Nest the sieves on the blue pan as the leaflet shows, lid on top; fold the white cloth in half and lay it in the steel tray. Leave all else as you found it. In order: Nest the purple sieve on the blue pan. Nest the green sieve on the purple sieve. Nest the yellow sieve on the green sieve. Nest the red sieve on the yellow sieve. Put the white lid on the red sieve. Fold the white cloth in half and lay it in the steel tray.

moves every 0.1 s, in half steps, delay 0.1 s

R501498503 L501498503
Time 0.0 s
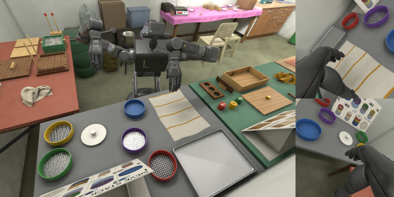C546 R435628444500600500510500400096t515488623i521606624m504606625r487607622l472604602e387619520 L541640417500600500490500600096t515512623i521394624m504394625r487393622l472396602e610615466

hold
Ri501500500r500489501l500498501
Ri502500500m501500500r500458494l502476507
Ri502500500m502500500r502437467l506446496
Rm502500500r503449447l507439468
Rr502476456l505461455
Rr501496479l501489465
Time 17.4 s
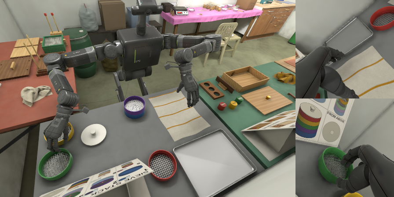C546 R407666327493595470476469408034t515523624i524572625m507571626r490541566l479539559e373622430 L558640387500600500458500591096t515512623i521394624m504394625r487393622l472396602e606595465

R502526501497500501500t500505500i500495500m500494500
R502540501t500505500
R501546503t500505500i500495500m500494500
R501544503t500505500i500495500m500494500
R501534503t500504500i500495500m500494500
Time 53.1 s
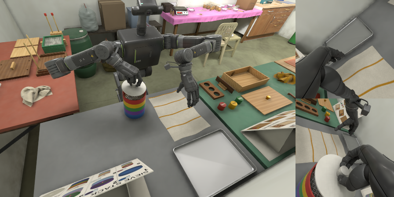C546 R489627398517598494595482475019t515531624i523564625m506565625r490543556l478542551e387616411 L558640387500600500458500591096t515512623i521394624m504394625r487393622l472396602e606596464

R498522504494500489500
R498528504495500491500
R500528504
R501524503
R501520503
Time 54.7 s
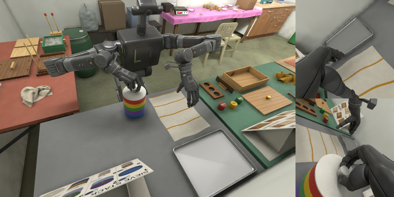C546 R489637398525596490593474476018t515531624i523564625m506565625r490543556l478542551e380619419 L558640387500600500458500591096t515512623i521394624m504394625r487393622l472396602e606596464

R501498503t500499500i500499500m500499500
Ri500501500m500501500
Rt500499500i500502500m500502500
R501498503t500499500i500503500m500503500
R501494503t500498500i500503500m500503500
R501480503t500491500i500509500m500508500r500498504l500498502
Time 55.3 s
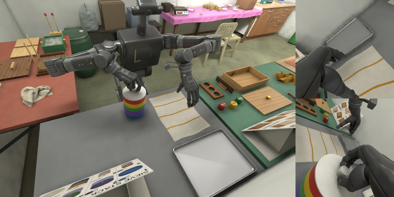C546 R489637398524597491594474476024t514528624i524566625m506567625r490543556l478542551e380619418 L558640387500600500458500591096t515512623i521394624m504394625r487393622l472396602e606596464

R502462505t500486500i500514500m500513500r500499503l500499503
R514448517501504503500t501482500i500518500m500516500r500498507l501498506
R530442532505510509500t501484500i500515500m500515500r500500504l500500504e550476445
R552442552506516516500r500500504l500500502e589454418
R565444567508522521500r500500502l500500502e621428410
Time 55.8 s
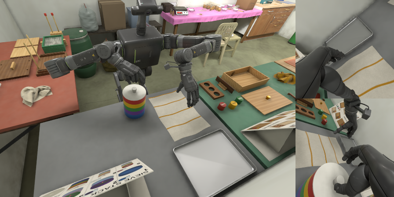C546 R492626402520598492593478471064t515508624i524587625m506587625r490541562l478540556e386616412 L558640387500600500458500591096t515512623i521394624m504394625r487393622l472396602e606596464

R574448577511526524500r500500502
R572454576512526523500
R559464566510522517500r500499501l501500501
R542474550508516512500r500499501
R522486529506508507500
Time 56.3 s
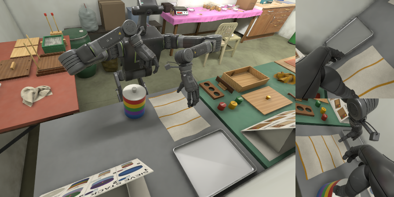C546 R508615420501600498587498452069t515505624i524589625m506589625r490541565l479540558e419596395 L558640387500600500458500591096t515512623i521394624m504394625r487393622l472396602e606595464

Rr500499501l500499501
R499498502
Rr500500501
R499498502500500500500
B502497502
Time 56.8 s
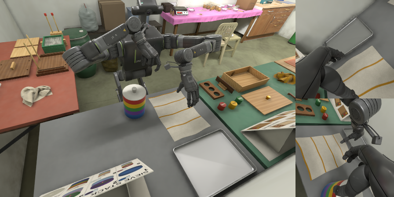C546 R510614422499600500586501450069t515505624i524589625m506589625r490540566l478539559e425591395 L558640387500600500458500591096t515512623i521394624m504394625r487393622l472396602e606595464

B509489507
B519478515
B529468523
B536460528
B540455531
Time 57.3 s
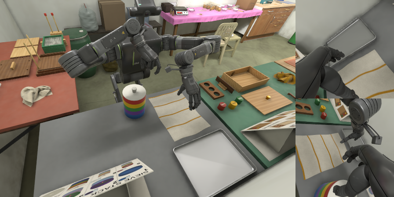C546 R508614412499600500589501454069t515505624i524589625m506589625r490540566l478539560e425592383 L558640379500600500454500589096t515512623i521394624m504394625r487393622l472396602e603595459

B541454532
B538457531
B533463527
B525471520
B517481513
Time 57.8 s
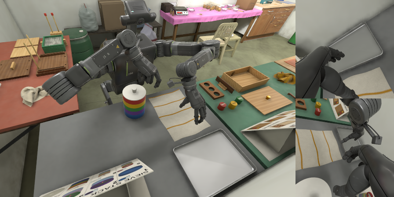C546 R507615385499600500593501464069t515505624i524589625m506589625r490540566l478539560e428591348 L560640359500600501445499583096t515512623i521394624m504394625r487393622l472396602e596595444

hold
hold
hold
hold
hold
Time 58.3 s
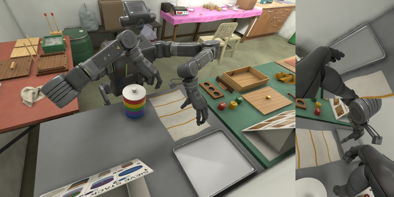C546 R507614384499600499594501465069t515505624i524589625m506589625r490540566l478539560e429591341 L561640358500600500443500582096t515512623i521394624m504394625r487393622l472396602e595595441

hold
hold
hold
hold
hold
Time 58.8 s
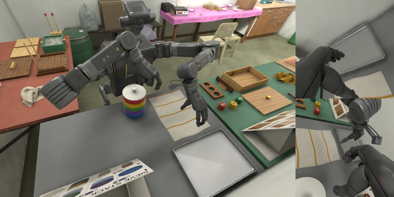C546 R507614382499600500594501465069t515505624i524589625m506589625r490540566l478539560e429591341 L561640357500600500443500583096t515512623i521394624m504394625r487393622l472396602e595595441

R503502503500502500500 L502500505m500501500r500501500
R519518506500510500500 L511504526500504500500t500494501i500506501m500506500r500506500l500504502
R539538510500518500500 L521512552500510500500t500489501i500511501m500512500r500512500l500509504
R558562516498528499500 L535522580500516500500t500488501i500512501m500512500r500512500
R568582518498536499500 L543532597500518500500t500491500m500506500r500506500l500505502
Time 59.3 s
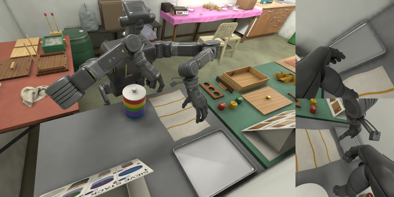C546 R512620383499600500590501457069t515505624i524589625m506589625r490540566l478539560e433591341 L563642363500600500447500585086t515504624i521403626m504402625r488402622l472402605e598597446

R566594518499540497500 L544542606500518500500t500491501i500504501r500505500l501505502e547536620
R561600515499538497500 L540548604500518500500t500498500i500501500m500502500r500502500l501504502e536538624
R551604513499538497500 L536556600500518500500t500496500m500501500r500504500e526544627
R545606511499538497500 L533560597500516500500t500487500i500505500m500504500l500501501e514544626
R540608508499536497500 L531564596500516500500t499500500i500502500
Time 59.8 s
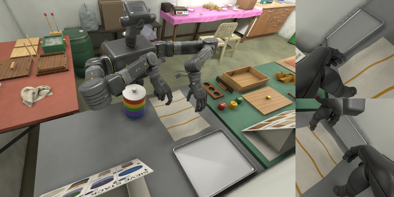C546 R528645387500600500571500429069t515505624i524589625m506589625r490540566l478539560e458595343 L574655389500600499462501592072t515495625i521408626m504407625r488409622l473408608e608606475

R534604508499532497500 L529560591500514500500t500496500i500503500m500503500
R524592506498528499500 L522556575500512500500t500507499i500499499
R515568504498522499500 L516542555500508500500
R508536501 L507522529
R500512500501504498500 Lt500502500
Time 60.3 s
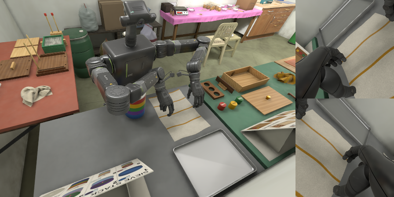C546 R536668389500600499551499414069t515505624i524589625m506589625r490540566l478539560e475608348 L581669408500600499471501596069t515494624i521411625m504411625r488410622l473408608e606616503

hold
L498498499
hold
hold
L497498501
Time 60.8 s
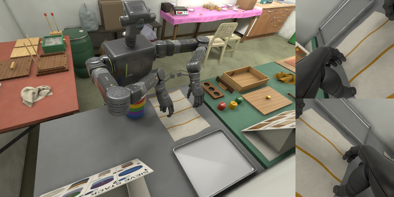C546 R536669389501600499551499414069t515505624i524589625m506589625r490540566l478539560e476609348 L581669409500600499471501596070t515496624i521410625m504411625r488410622l473408608e605616505

R496496498 L496496500
hold
hold
hold
R497514501e504502502 L497512501
R497530501e507510503 L496530500501502498500
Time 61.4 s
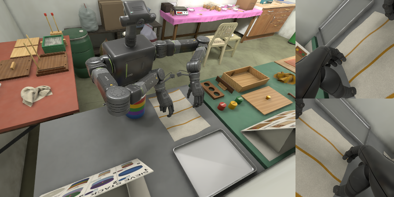C546 R536669388501600499551499414069t515505624i524589625m506589625r490540566l478539560e476609348 L581669409500600499471501596070t515496624i521410625m504411625r488410622l473408608e606616505

R497544501 L496544498
R497546501 L498546499
R496542500 L498540499
R496530500 L497530501
R497520501 L497518501
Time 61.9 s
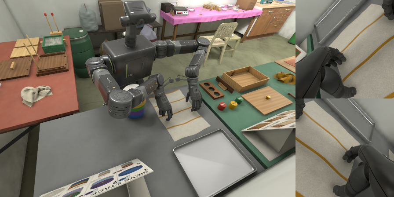C546 R536679388500600499551499414069t515505624i524589625m506589625r490540566l478539560e477614348 L581679408501600499472501596070t515496624i521410625m504411625r488410622l473408608e606619504

R497512501 L497510501
L497506501
R498506499t500500501i500500501
hold
hold
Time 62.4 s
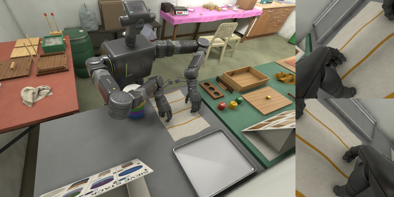C546 R536681388501600499551499414070t515504624i524589625m506589625r490540566l478539560e477616348 L580681408501600499472501596070t515496624i521410625m504411625r488410622l473408608e606620503

Rm501500501
Lt503483500i500512500m500509500r500512500l496499500
Rt501499500 Lt502480502i502506502m499506503r497509501l498512503
Rt501500500i500501500m500499500 Lt502480501i503506502m499507502r497510501l498512503
Rt501504500i500499500m500497500r500500498l500500499 Lt502479500i502506501m499508501r498509500l498512503
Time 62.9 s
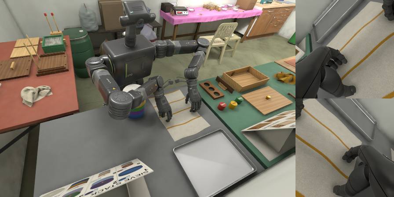C546 R536681388501600499551499414069t515505625i524589626m506589625r490540566l478539560e477616348 L580681408501600499472501596061t515490626i522417626m503412627r486419622l470414610e606620503

Rt501506500i500498500m500496500r500500497l501500497 Lt503477499i500509500m500510500r500510500l499512501
Lt503475498i499509500r501510499l500512501
Rt500505500r500500497l501501497 Lt503475497i499508500m500510500r501509499l501512500
Rt501503500r500500497 Lt502475497i499508500m500510500r501509499l502510499
Rr500501498l500501499 Lt502475495i499509499m500510499r501509499
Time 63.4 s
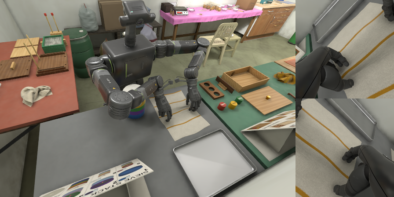C546 R536681389501600499551499414067t514506624i524587626m506589625r490540563l479539556e477616348 L580681409501600499472501596032t516471626i522429627m503418627r486434622l469433612e606620503

Rt501502500m500497500 Lt503484496i499509499m500510500r501509499l502506499
Rm500498500r500500501l500500501 Lt502495499i499510499m500509500r501509498l502505499
Rr500500502 Lt502502501i499510498m500509500r502509498
Rt500502500l500499502 Lt501505501i499510497m500510499r501506498l501503499
Rm500499500r500500502 Li499510497l501502499
